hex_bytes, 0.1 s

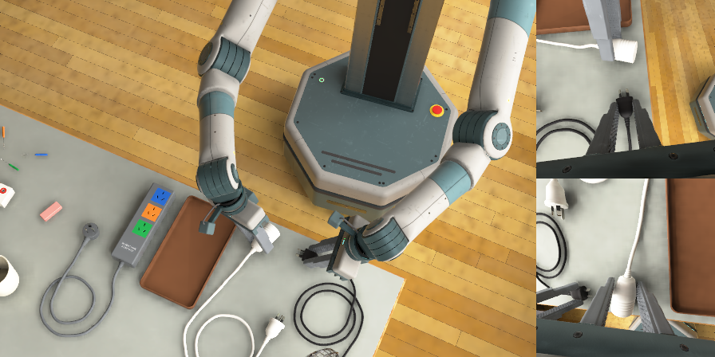R -25 1628 644, 31 94 -16, -71 34 62, 39. L 94 1634 612, -50 85 18, 34 0 94, 25. Camera 1652, 0 90 44, 100 0 0

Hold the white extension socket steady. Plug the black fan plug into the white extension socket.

800800800800800800FF6800800800800800800FFF
